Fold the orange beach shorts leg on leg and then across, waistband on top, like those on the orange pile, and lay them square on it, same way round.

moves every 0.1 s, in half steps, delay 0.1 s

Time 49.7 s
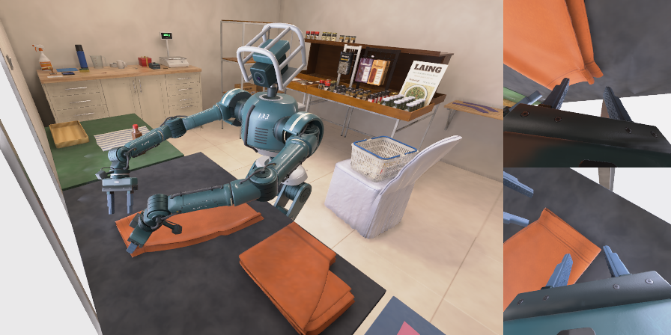C530 R384655427508583445401510501058e414606523 L412655393448583518482510402064e512599402

R498514493 L491514501
R497518490 L491518501
R500520489 L489518500
R500520489 L489520500
R497518490 L489520500
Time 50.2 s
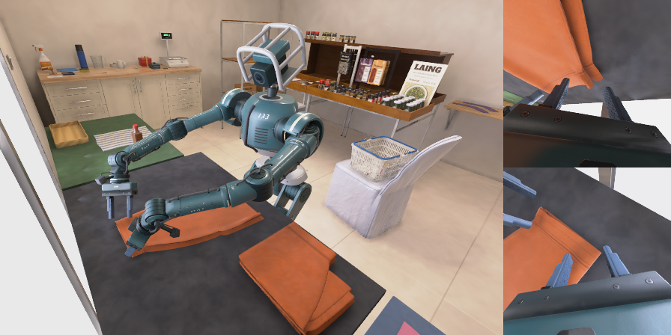C530 R383660424508583446401510501058e416607520 L409660393448583518482510402064e509601405

R497518492 L489518500
R497516492 L491514501
R498512493 L494512500
R500506496 L496508499
hold
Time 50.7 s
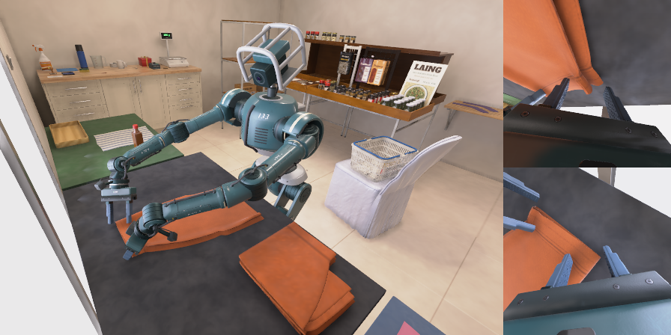C530 R383664422508583445401510501058e419608515 L407664393448583518482510402064e505604408

hold
hold
R499502502 L500502500
R499504502 L500504500
R500508500 L500506500503500499500
R500510500 L500508500
